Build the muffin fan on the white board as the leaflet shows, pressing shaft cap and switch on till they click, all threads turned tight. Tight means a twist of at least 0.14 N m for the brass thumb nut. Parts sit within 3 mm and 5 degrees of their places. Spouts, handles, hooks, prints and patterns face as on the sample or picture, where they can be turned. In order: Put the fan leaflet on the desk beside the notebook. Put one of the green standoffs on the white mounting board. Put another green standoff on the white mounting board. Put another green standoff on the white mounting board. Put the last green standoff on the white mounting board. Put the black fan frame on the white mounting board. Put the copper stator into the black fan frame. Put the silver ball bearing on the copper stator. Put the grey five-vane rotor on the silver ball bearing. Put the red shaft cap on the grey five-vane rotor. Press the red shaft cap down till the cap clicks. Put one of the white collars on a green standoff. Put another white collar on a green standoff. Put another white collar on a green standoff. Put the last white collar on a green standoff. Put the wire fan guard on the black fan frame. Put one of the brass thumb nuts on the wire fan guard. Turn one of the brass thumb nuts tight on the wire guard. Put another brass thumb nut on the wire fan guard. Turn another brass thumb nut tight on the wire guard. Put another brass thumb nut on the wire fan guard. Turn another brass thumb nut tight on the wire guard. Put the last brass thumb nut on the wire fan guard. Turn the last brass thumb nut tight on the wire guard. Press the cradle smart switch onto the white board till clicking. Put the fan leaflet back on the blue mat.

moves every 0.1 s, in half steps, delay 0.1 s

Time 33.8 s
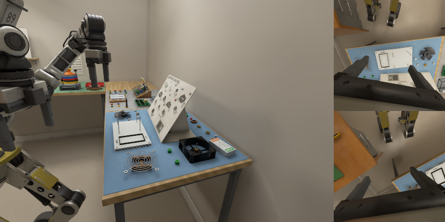C521 R420552337500600500499500600110e400509269 L435532410500600500499500600110e389491464

hold
R500496500 L500496500
R500488500e500488500 L500488500e500488500
R500474500e500474500 L500476500e500474500
R500462500e500462500 L500464500e500462500
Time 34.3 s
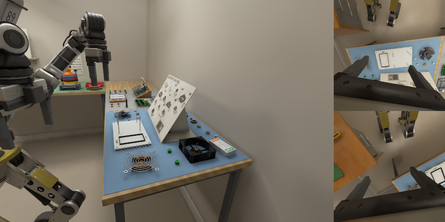C521 R420550337500600500499500600110e400508269 L435530410500600500499500600110e389490464

R500454500e500456500 L500454500e499458498
R500448500e499454503 L500446500e499456498
R500452500e501456502 L500450500e499458498
R500458500e500458500 L500458500e500458500
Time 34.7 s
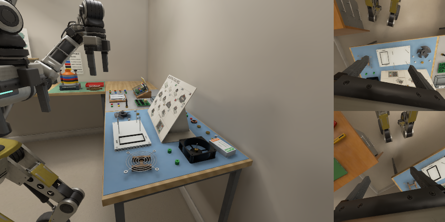C521 R420539337500600500499500600110e400499269 L435519410500600500499500600110e389481464

R500460500e500458500 L500460500e500458500
R500458500e500458500 L500458500e500458500
R500460500e500460500 L500460500e501460502
R500462500e500460500 L500462500e500460500
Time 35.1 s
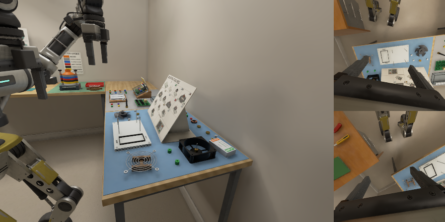C521 R420530337500600500499500600110e400490269 L435510410500600500499500600110e389472464

R500462500e500460500 L500460500e500460500
R500460500e500460500 L500460500e500460500
R500460500e500460500 L500462500e500460500
R500460500e500460500 L500462500e500460500
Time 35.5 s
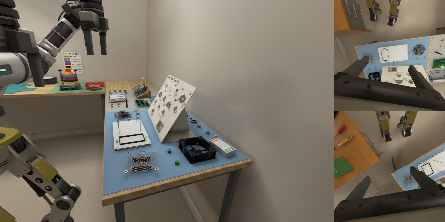C521 R420522337500600500499500600110e400481269 L435502410500600500499500600110e389463464

R500462500e500460500 L500460500e500460500
R500462500e502460499 L500460500e500460500
R500464500e502462499 L500464500e501460502
R500470500e501462497 L500472500e501462504
